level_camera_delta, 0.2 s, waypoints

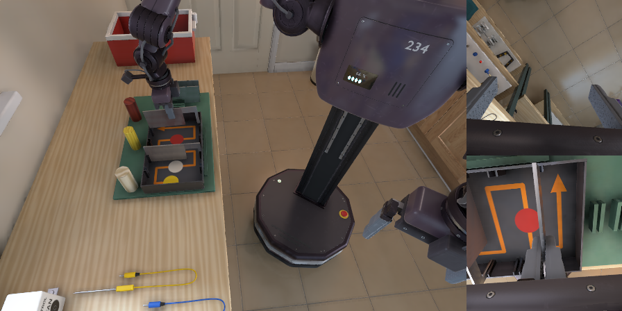R -194 570 585, 6 100 1, -10 0 100, 3. L 272 393 110, 0 100 0, 84 0 -54, 110. Base. Camera 1500, 1 80 59, 100 -1 0

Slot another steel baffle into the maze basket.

R500506499499500501497 L500500500500500500500 B500500500
